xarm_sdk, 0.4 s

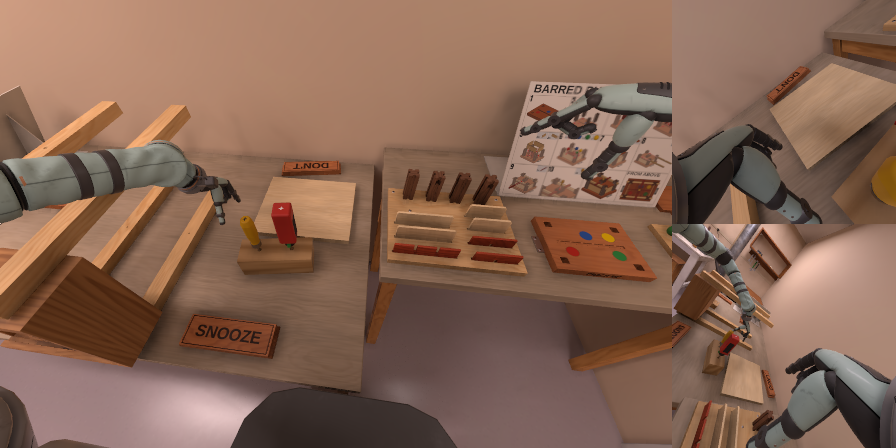R 475 -244 1148, 10 32 -94, 48 82 33, 60, tips 13 -10 103, 13 88 104, 5 37 62. L 546 348 871, -21 -21 -95, -97 -3 23, 60, tips 13 10 103, 13 -87 104, 5 -36 62. Base. Head 8 44. Camera 135 11 1369, 62 10 -78, 13 -99 -2
right.set_servo_cartesian([475.5, -244.2, 1147.6, 161.0, -3.9, 151.0])
right.set_gripper_position(632)
right.move_thumb(12.6, -10.4, 102.9)
right.move_index(12.8, 87.6, 104.3)
right.move_middle(5.2, 36.7, 62.3)
left.set_servo_cartesian([546.2, 348.2, 870.5, 166.7, -11.3, -85.4])
left.set_gripper_position(629)
left.move_thumb(12.6, 10.4, 103.3)
left.move_index(12.8, -87.3, 104.4)
left.move_middle(4.9, -36.5, 62.1)
base.move(0.0, 0.0, 0.0)
head.move(7.8, 44.4)

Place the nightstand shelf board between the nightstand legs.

right.set_servo_cartesian([475.7, -244.3, 1147.4, 160.9, -3.9, 151.0])
right.set_gripper_position(630)
right.move_thumb(12.7, -10.0, 103.6)
right.move_index(12.9, 88.6, 103.7)
right.move_middle(5.2, 36.7, 62.2)
left.set_servo_cartesian([562.0, 357.0, 796.6, 157.6, -19.5, -76.9])
left.move_thumb(12.5, 10.4, 103.4)
left.move_index(12.8, -88.9, 103.8)
left.move_middle(5.5, -36.9, 61.6)
base.move(0.0, -0.2, 0.0)
